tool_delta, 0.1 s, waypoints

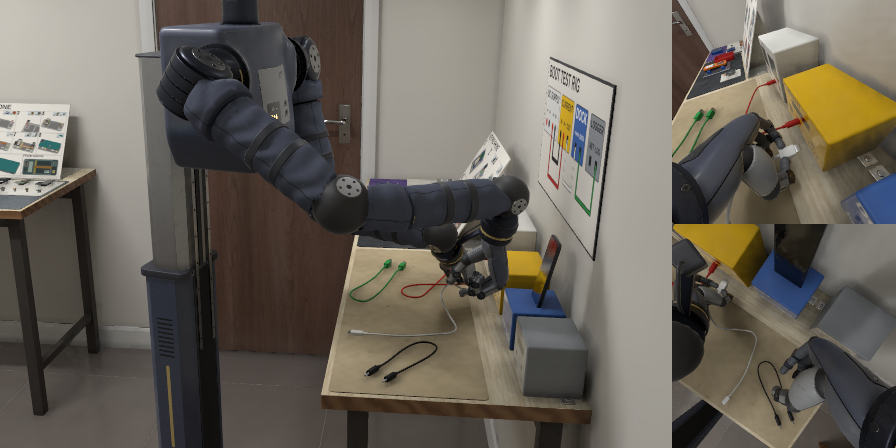R 241 533 1285, -70 66 27, 70 71 8, 10, tips 15 29 124, 15 65 125, 6 44 74, -10 40 66, -21 39 60. L 328 648 1522, 42 91 -4, -12 1 -99, 5, tips 17 -33 107, 18 -60 108, 7 -45 63, -10 -42 56, -22 -41 51. Base. Camera 685, 0 30 95, 100 -1 0

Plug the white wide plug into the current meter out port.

R500500501500500500501t501500500i500501500m500500500r500500500l500500498 L503500508500500500495t501487493i502514492m500500501r500500500l501501500 B500500499
